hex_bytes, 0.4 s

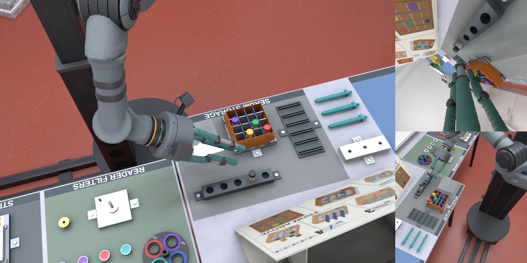R 35 825 473, 81 58 8, -58 81 -5, 30. Camera 924, -5 84 54, 100 6 0

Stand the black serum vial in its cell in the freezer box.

9808187FA800800800C4A
